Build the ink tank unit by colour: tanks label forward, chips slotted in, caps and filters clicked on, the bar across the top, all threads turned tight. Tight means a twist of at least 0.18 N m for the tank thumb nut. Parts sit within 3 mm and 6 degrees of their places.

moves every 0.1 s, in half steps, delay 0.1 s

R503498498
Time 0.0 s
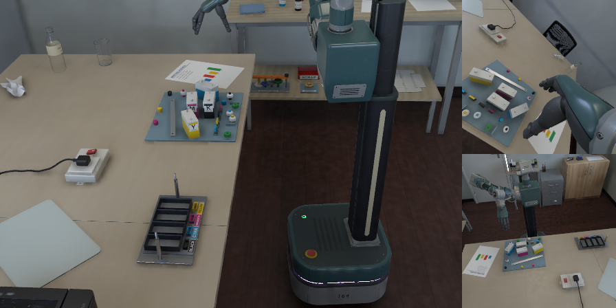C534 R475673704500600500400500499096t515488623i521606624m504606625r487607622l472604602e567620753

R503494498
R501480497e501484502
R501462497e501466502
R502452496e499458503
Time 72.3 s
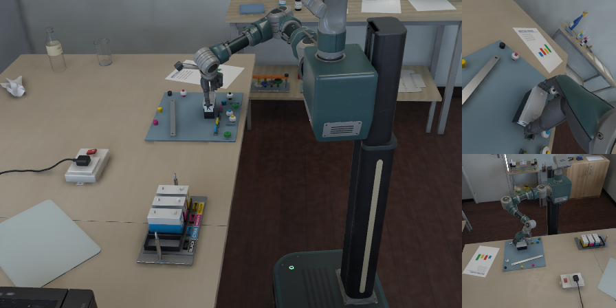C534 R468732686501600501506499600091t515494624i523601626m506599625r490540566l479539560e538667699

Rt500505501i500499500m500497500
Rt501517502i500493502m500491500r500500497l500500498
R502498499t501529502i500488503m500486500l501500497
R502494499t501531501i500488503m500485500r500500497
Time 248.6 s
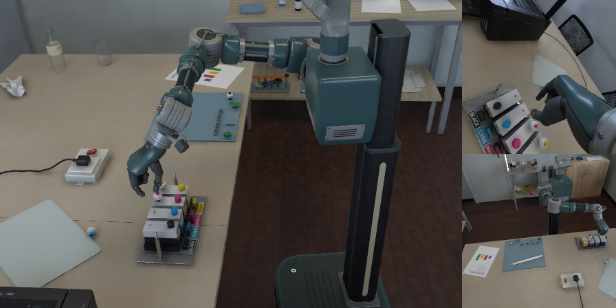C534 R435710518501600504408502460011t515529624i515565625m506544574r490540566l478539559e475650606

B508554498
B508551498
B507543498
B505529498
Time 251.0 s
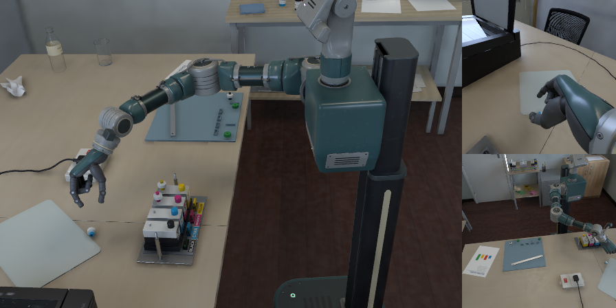C534 R394718520512588453403500476023t515520624i515573626m506544574r490540566l478539559e474673604

R483592514491504500500e507558480
R496572505
R500550500
R501524497
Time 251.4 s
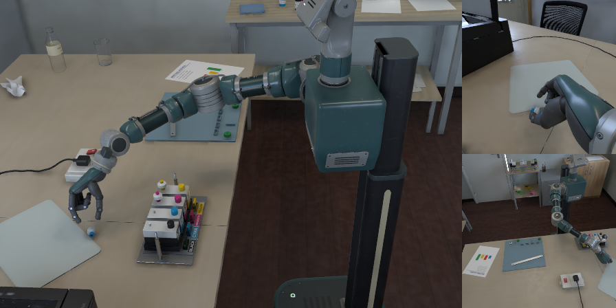C534 R388738524511584446402500479023t515520624i515573626m506544574r490540566l478539559e475687601

hold
hold
hold
hold
R504508502500502500500
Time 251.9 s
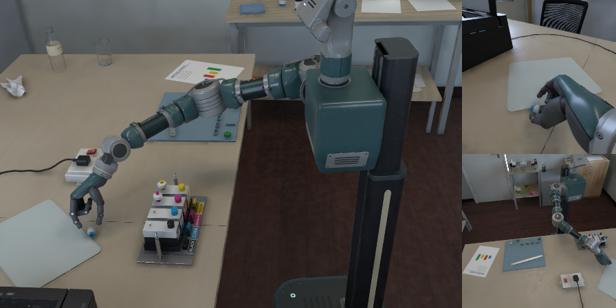C534 R388740524511584446402499479023t515520624i515573626m506544574r490540566l478539559e475688600

R505520504497504499500
R505528501
R503528498t500503500i500497500
R502520496t500506500i500495500
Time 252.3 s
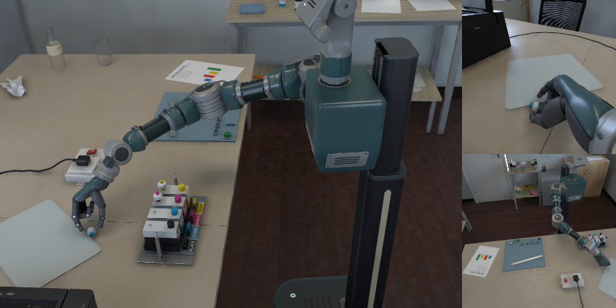C534 R388746525511583445402500481022t515521624i515572626m506544574r490540566l478539559e476691600

R503512498i500495500
Rt500505500i500495500
Rt500504500i500495500
Rt500504500i500495500
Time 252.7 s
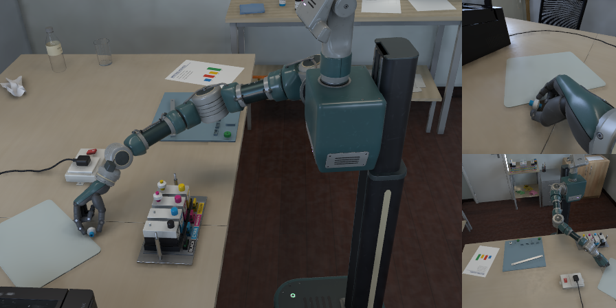C534 R388747524511583445402500481012t515527624i516566626m506544574r490540566l478539559e477692599

Rt500504500i500494500
Rt500503499i500496499
R502496499t501508498i501491497m500500498r500500498l500500499
R503478498503500501500t501514496i502486495m500500497r500500497l501500497
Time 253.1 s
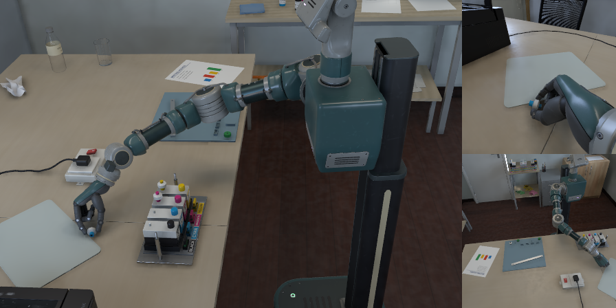C534 R388747524511583445402500481011t515528625i515564626m506544574r490540566l478539559e477692599

R505452497t501515496m500500497
R514418497508500502500t501516496i502486496m500500497r500500497l501501497e490442527
R525396495518500503500m500500497r500500497e488416532
R544390489536498507500m500500497l500500498e488396523
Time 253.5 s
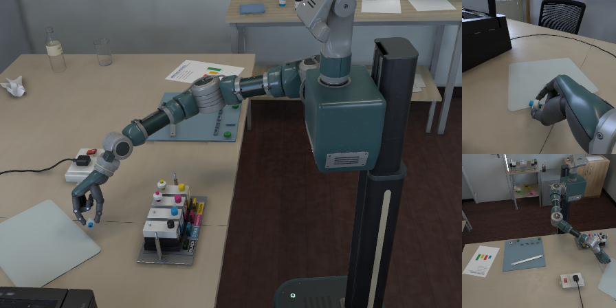C534 R390735524509585449402499481010t515529624i515563625m506544570r490540562l479540556e476685603

R564404482553498509500m500500497r500500497l500500498e487386501
R574428481564500512500e487392477
R581456481572500514500m500500497r500501497l500501498e490412455
R581476481573498516500e490422430
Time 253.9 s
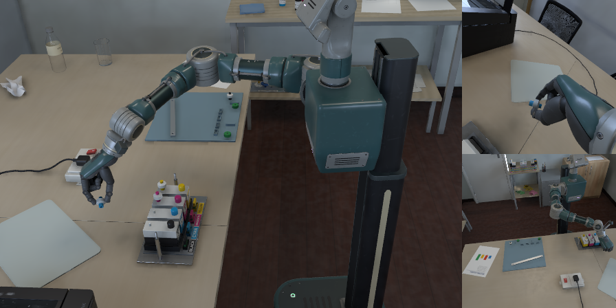C534 R404716523501600492402499481009t515529624i515564626m506544566r490540559l479540553e473658602

R583494480574498513500m500500497r500501498l500501498
R581500481574500513500
R581504481575500515500
R581510481575500515500m500501499r500501499l500501499
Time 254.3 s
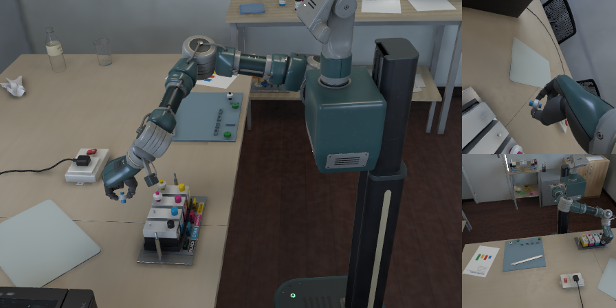C534 R420715521490590543402499480009t515529624i515564626m507544564r490541557l478541551e472647583

R580512482572500514500e505514384
R572518484564500512500e505544403
R559524487553500509500r500501499e504562426
R537530493532500504500e501564458
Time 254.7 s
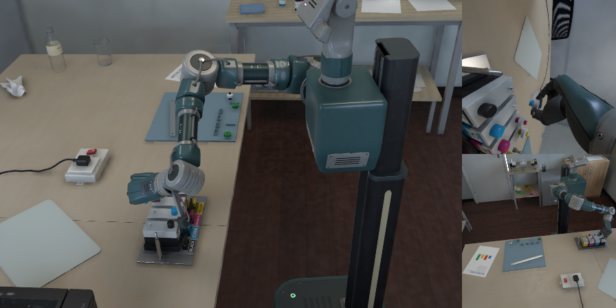C534 R434717520483561578402499480010t515529624i515564626m507545563r490542556l478542551e473653563

R519532496514500501500e499556482
R505522501e498536497
hold
hold
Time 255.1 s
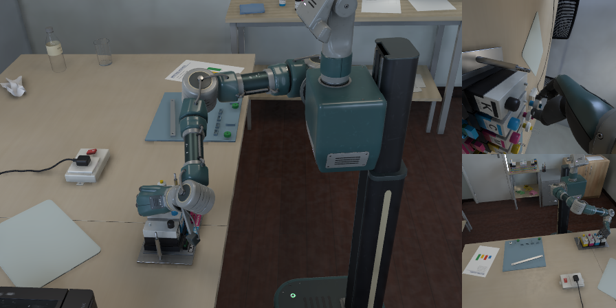C534 R436722519483555581402500480010t515529624i515564626m507545563r490543556l478542550e473661561

hold
R503500498
R502502496498500501500
R503504494496500500500e499516505
R502506496e496524509
R502508499
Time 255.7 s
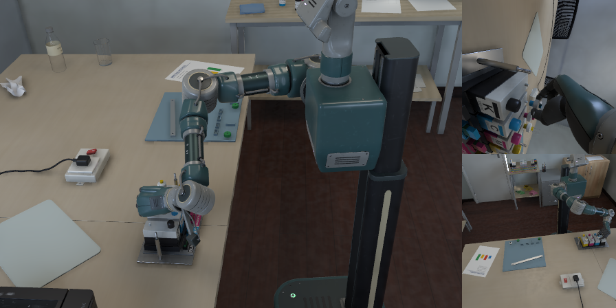C534 R436722519483557581402499480010t515529624i515564626m507545563r490543556l478542550e472662561

R502510499
R503510498e500528507
R503510498e500532507
R501508502e500524507
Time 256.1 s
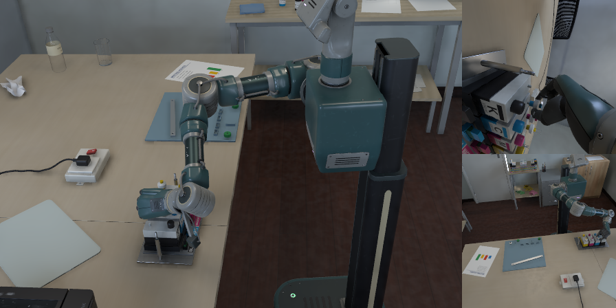C534 R436724518483557580402499480010t514529624i515564626m507545563r490543556l478542550e472666562

Re500510504
hold
R502500499
hold
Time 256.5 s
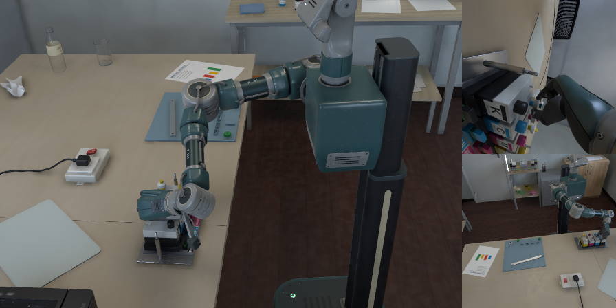C534 R436725519483557580402499480010t514529624i515564626m507545563r490543556l478542550e472670563

Rt502511497i502489497
Rt501504499i501496499
Rt500499500i500501500
Rt500499500
Rt500498500i500502500
Rt500498500i500502500
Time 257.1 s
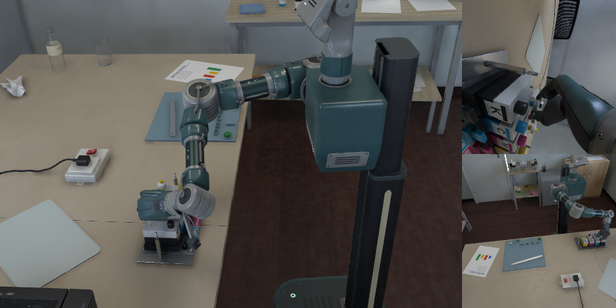C534 R436725519483557580402499480013t514528625i515565626m507545563r490543556l478542550e472670563

Rt501495500i500505500m500500502r500499502l500499501
Rt501496500m500499505r500497503l501497503
Rm500500506r500498506l500499504
Rm500500506r500499504l500500505
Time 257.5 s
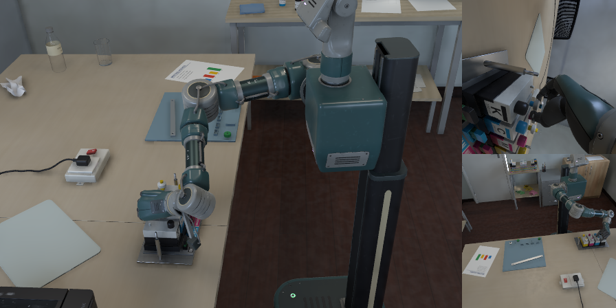C534 R436725519483557580402499480019t515523625i515570626m507545566r490540558l478540552e472670563

R503498501498500501500m500499505l501499505
R503486501492500498500m500499504r500501504l501499504e497506518
R501474502481500495500t500501500m500499503r500500504l501499503e493506536
R500474507458500492500e489500566
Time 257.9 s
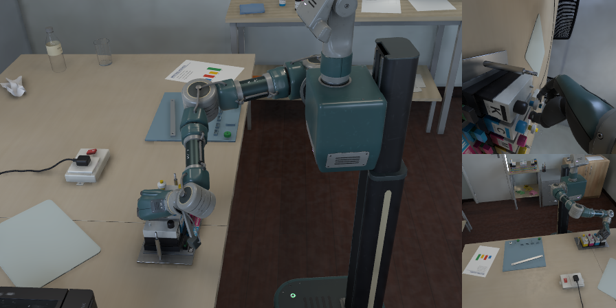C534 R437724518484561578402500480019t515523625i515571626m507544573r490540563l479539558e471670567

R499480510440500488500t500503500i500496500r500500502e490502596
R499484514429500485500i500496499e496516615
R499486514429500485500t501507498i501492498m500500499r500500499l500500499e506528619
R499486514432500486500t500501500i500499500m500500501r499500500l500500501e514530614
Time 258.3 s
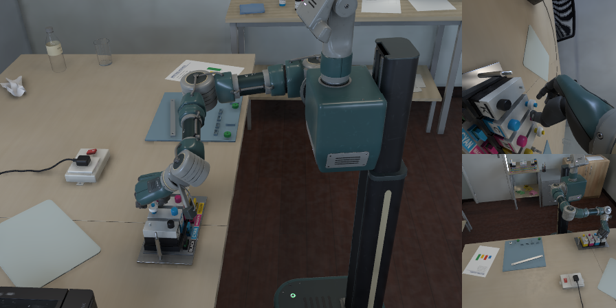C534 R436722519489586551402499480016t515525625i515568626m507543574r490540566l479539559e470671583

R500488512437500487500t500504499i500496499m499500500l500500499
R500492507450500489500t500508498i501492498m500500497r500500498l500500498
R500496504466500492500t499500500i499500500m500500501r500500501l501500500
R502498499482500497500t500500501i500501500m500500501r500500501l500500501
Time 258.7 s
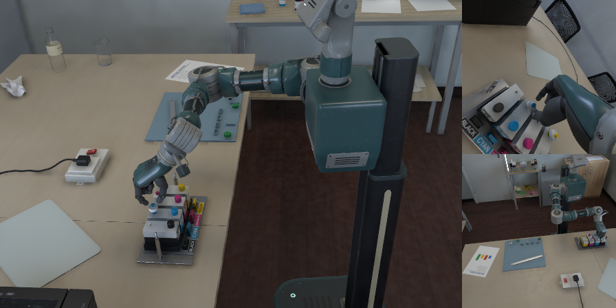C534 R436720521497600509402499480007t515531623i516562624m506543573r490540565l479539559e474678604

Rt500504499i500496499m500500499r500500499l500500499
Rt501500500i500500501m500500501r500500501l500500501
Rt500497501i499504502r500500501
hold
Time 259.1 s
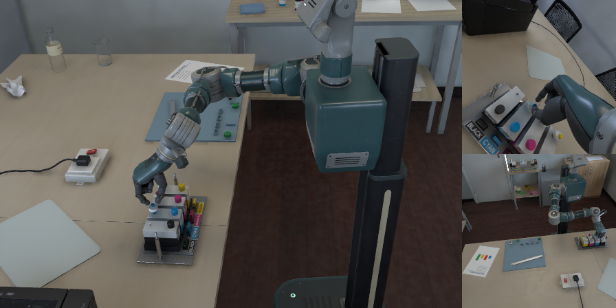C534 R436720520499600500402499480003t515533623i516560624m507543572r490540565l479539558e476680607

hold
R503506501502500499500
R501512502t500504500i500495500
R501512502502500499500t500506500i501493500
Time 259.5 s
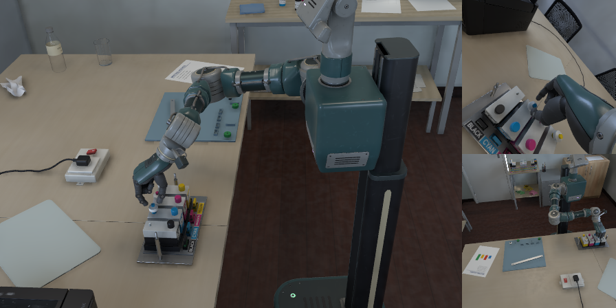C534 R436720521499600501402499480011t515529624i515565626m507543574r490540566l479539560e476680607

R502504499t500506500i501493500
Rt500505500i501493500
Rt500505500i501493500
Rt500503500
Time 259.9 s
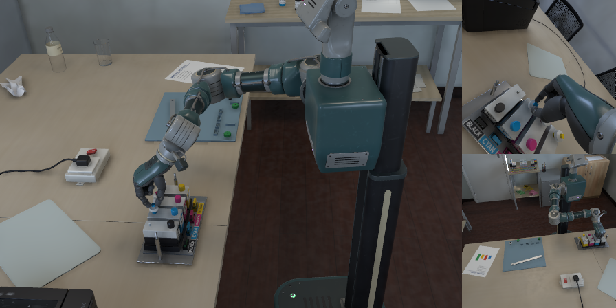C534 R436722521500600501402500480001t515535625i516558626m507543574r490540566l479539560e476681607

Rt500505498i501493497m500500499r500500499l500500499
Rt501511496i502488495m500500497r500500497l501500497
R502502499t502515494i503485493
R502510499i502486494m500500497r500500497l501501497
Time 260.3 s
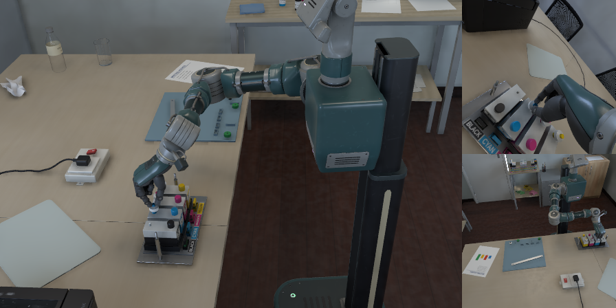C534 R436722521500600501402500480000t515535625i516555626m507543573r490540565l479539559e476681607

R502520499t502515495i502485495m500500497r500500497l501500497
R503524498i501484494m500500497r500500497l500500498
R504530500i502484494m500500497r500500497l500500498
R504536500
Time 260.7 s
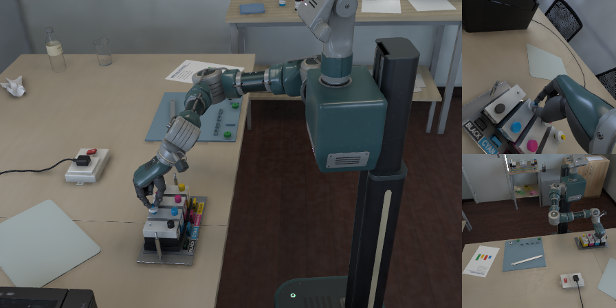C534 R435722521498600501402498480000t514536624i516555626m507543569r490540561l479539555e476682607

R504542500m500500497r500501497l500501498
R504544500
Rm500500497r500501498l500501498
hold
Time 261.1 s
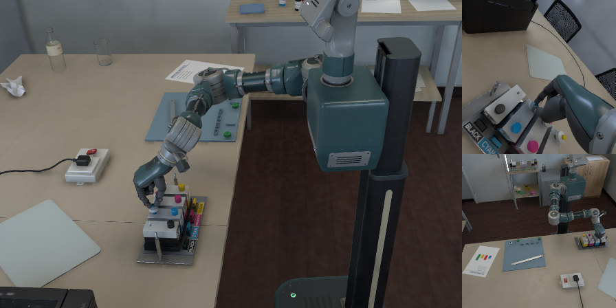C534 R435722521497600500402497480000t514536624i516555626m507543566r490541558l479540553e476682607

Rm500501498r500501499l500501499
R504540500t502511497i502488496
R503522501503500498500t501504499i501496499m500500501
R502502499500500500500t500499500i500501500m500499501r500499501l500499501e500494504
R503498498500500500500t500499500i500502500
Rt500499500i499502500
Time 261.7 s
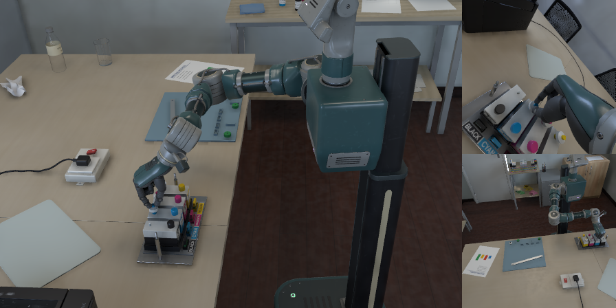C534 R435722521498600500402498480001t513534625i516556626m507544565r490541557l478541552e476681608

Rt500499500i499503500
R504494500
R505478509t501493500i499509500m500500502r500500502l501500502
R508464526500504500500t501488500i499513500m500498504l500500503
